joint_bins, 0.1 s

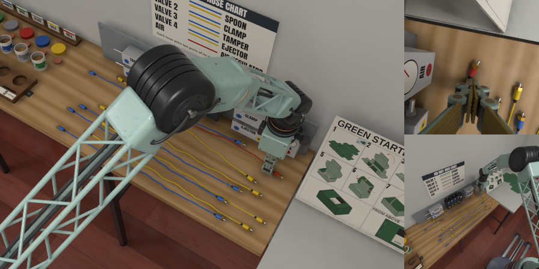R joints 29 49 84 0 46 64, 818 -428 875, 1 -1 -100, -100 4 -1, 0. Torso joints 86. Base. Camera 33 -484 2098, 54 20 -82, 42 -91 5

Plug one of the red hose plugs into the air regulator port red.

128 127 128 128 130 128 32 128 128 128 128
